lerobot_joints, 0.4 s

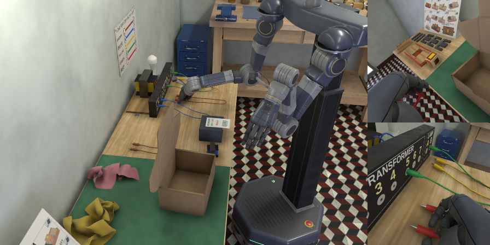R joints 52 17 -45 70 -32 -78 126, 445 -475 -4, 37 -21 -90, -49 -87 0, 9, tips 17 30 106, 18 64 108, 7 43 74, -10 40 66, -22 39 60. L joints -1 34 20 123 -15 -116 13, 448 303 305, 13 -17 -98, -78 -63 0, 96, tips 15 12 123, 21 -106 124, 4 -106 125, -13 -107 122, -28 -104 102. Torso joints 667. Base. Camera 1038 1193 1089, -29 -77 -57, -93 36 -1
{"right_j1.pos": 52.5, "right_j2.pos": 17.1, "right_j3.pos": -45.2, "right_j4.pos": 70.4, "right_j5.pos": -32.0, "right_j6.pos": -77.7, "right_j7.pos": 125.9, "right_grip.pos": 9, "right_thumb_x.pos": 17.3, "right_thumb_y.pos": 30.2, "right_thumb_z.pos": 106.3, "right_index_x.pos": 18.0, "right_index_y.pos": 64.3, "right_index_z.pos": 107.6, "right_middle_x.pos": 6.6, "right_middle_y.pos": 43.3, "right_middle_z.pos": 74.1, "right_ring_x.pos": -9.9, "right_ring_y.pos": 40.2, "right_ring_z.pos": 65.8, "right_little_x.pos": -21.7, "right_little_y.pos": 38.7, "right_little_z.pos": 59.9, "left_j1.pos": -1.3, "left_j2.pos": 34.1, "left_j3.pos": 19.5, "left_j4.pos": 123.2, "left_j5.pos": -14.7, "left_j6.pos": -115.5, "left_j7.pos": 13.1, "left_grip.pos": 100, "left_thumb_x.pos": 15.0, "left_thumb_y.pos": 12.0, "left_thumb_z.pos": 123.1, "left_index_x.pos": 21.1, "left_index_y.pos": -105.7, "left_index_z.pos": 124.2, "left_middle_x.pos": 4.0, "left_middle_y.pos": -106.2, "left_middle_z.pos": 125.3, "left_ring_x.pos": -12.6, "left_ring_y.pos": -106.9, "left_ring_z.pos": 121.5, "left_little_x.pos": -28.2, "left_little_y.pos": -104.4, "left_little_z.pos": 102.2, "t1.pos": 667.1, "forward.pos": 0.0, "left.pos": 0.0, "turn_left.pos": 0.0}

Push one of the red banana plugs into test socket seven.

{"right_j1.pos": 52.5, "right_j2.pos": 17.0, "right_j3.pos": -45.1, "right_j4.pos": 70.2, "right_j5.pos": -32.0, "right_j6.pos": -77.4, "right_j7.pos": 126.0, "right_grip.pos": 5, "right_thumb_x.pos": 17.9, "right_thumb_y.pos": 34.2, "right_thumb_z.pos": 106.3, "right_index_x.pos": 18.0, "right_index_y.pos": 59.3, "right_index_z.pos": 107.6, "right_middle_x.pos": 6.6, "right_middle_y.pos": 43.6, "right_middle_z.pos": 73.5, "right_ring_x.pos": -9.9, "right_ring_y.pos": 40.3, "right_ring_z.pos": 65.7, "right_little_x.pos": -21.2, "right_little_y.pos": 39.2, "right_little_z.pos": 59.5, "left_j1.pos": -1.4, "left_j2.pos": 34.2, "left_j3.pos": 19.5, "left_j4.pos": 123.2, "left_j5.pos": -14.8, "left_j6.pos": -115.5, "left_j7.pos": 13.2, "left_grip.pos": 100, "left_thumb_x.pos": 15.0, "left_thumb_y.pos": 12.0, "left_thumb_z.pos": 123.1, "left_index_x.pos": 21.1, "left_index_y.pos": -105.7, "left_index_z.pos": 124.2, "left_middle_x.pos": 4.0, "left_middle_y.pos": -106.2, "left_middle_z.pos": 125.3, "left_ring_x.pos": -12.6, "left_ring_y.pos": -106.9, "left_ring_z.pos": 121.5, "left_little_x.pos": -28.2, "left_little_y.pos": -104.4, "left_little_z.pos": 102.2, "t1.pos": 667.0, "forward.pos": 0.2, "left.pos": -0.1, "turn_left.pos": 0.0}
